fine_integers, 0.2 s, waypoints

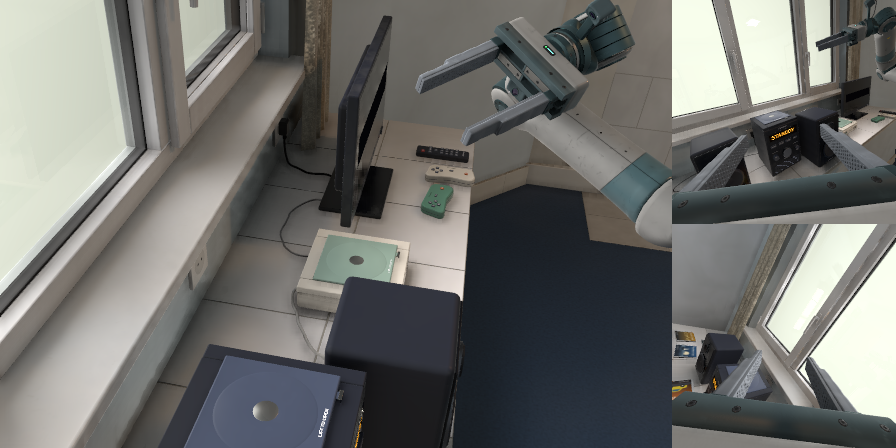R 475 -445 620, 99 0 -16, 6 -93 37, 78. L 570 24 407, 23 -96 -13, -97 -24 1, 128. Camera 1006 86 971, -47 -66 -58, -83 55 4
47457,-44528,61955,21808,4220,18517,7798,56972,2392,40694,14927,-11571,13005,12800

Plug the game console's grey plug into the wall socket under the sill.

49395,-47032,59076,22527,5664,17142,6042,56953,2399,40679,14919,-11572,13015,12800
